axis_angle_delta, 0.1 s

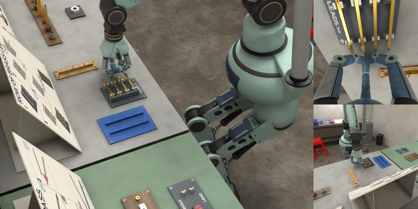R 472 50 819, 0 -1 -100, 93 -37 0, 0, tips 0 -6 132, 6 2 132, -5 3 132. Camera 615 1378 2005, -15 -69 -71, -98 18 4

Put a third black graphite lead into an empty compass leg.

position: -0.1 0.0 0.0; gripper: 1.0; thumb: 0.0 1.4 -1.1; index: -1.9 -0.9 -1.8; middle: 2.0 -1.1 -1.9
